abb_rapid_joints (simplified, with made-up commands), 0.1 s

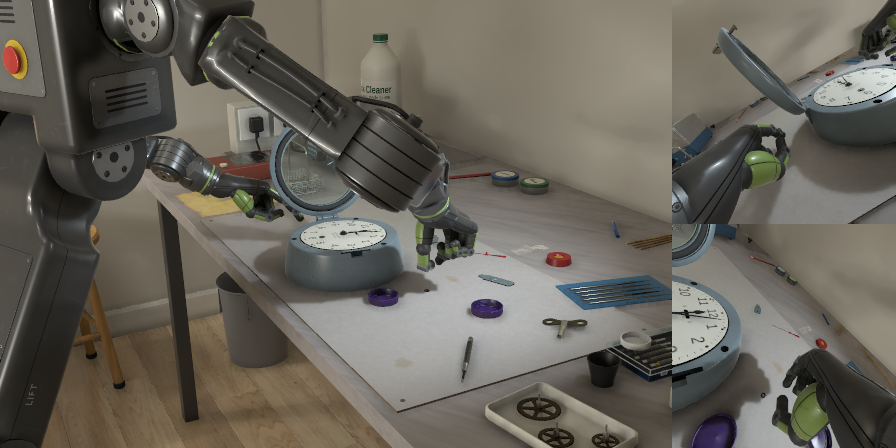R joints 3 63 -31 107 33 -42 47, 420 -342 42, 0 10 -99, 100 -5 0, 4, tips 17 33 107, 18 60 108, 6 44 74, -10 40 66, -22 39 60. L joints 38 40 -80 99 2 -24 68, 449 42 26, 15 -34 -93, -83 47 -31, 0, tips 33 -78 94, 29 -110 122, 5 -40 64, -10 -38 59, -22 -37 54. Torso joints 470. Base. Camera -638 -989 554, 74 59 -33, 61 -79 -4
T_ROB_R: MoveAbsJ [2.8,63.4,-31.1,107.3,32.7,-42.2,47.3], v10, fine, tool0;
T_ROB_R: g_MoveTo 3.8;
T_ROB_R: Set_thumb [17.4,33.2,106.5];
T_ROB_R: Set_index [18.2,60.3,107.8];
T_ROB_R: Set_middle [6.1,43.5,74.3];
T_ROB_R: Set_ring [-10.0,40.4,66.1];
T_ROB_R: Set_little [-21.6,39.0,59.6];
T_ROB_L: MoveAbsJ [37.7,39.9,-80.3,98.6,1.6,-24.3,68.1], v10, fine, tool0;
T_ROB_L: g_MoveTo 0.0;
T_ROB_L: Set_thumb [33.2,-77.9,94.5];
T_ROB_L: Set_index [29.0,-109.9,121.6];
T_ROB_L: Set_middle [5.1,-40.3,64.0];
T_ROB_L: Set_ring [-10.0,-37.6,58.9];
T_ROB_L: Set_little [-22.0,-37.4,54.5];
Set_torso [470.2];
Set_base [0.0,0.0,0.0];

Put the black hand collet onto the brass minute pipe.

T_ROB_R: MoveAbsJ [4.8,64.5,-33.7,105.4,37.0,-38.6,40.8], v150, fine, tool0;
T_ROB_R: Set_thumb [17.5,33.0,106.5];
T_ROB_R: Set_index [18.0,60.5,107.1];
T_ROB_R: Set_middle [6.1,43.3,74.7];
T_ROB_R: Set_ring [-9.5,40.5,66.2];
T_ROB_R: Set_little [-21.1,39.0,58.9];
T_ROB_L: Set_index [28.9,-109.9,121.7];
T_ROB_L: Set_middle [5.1,-39.4,64.8];
T_ROB_L: Set_ring [-10.1,-37.9,58.5];
T_ROB_L: Set_little [-21.6,-37.4,54.9];
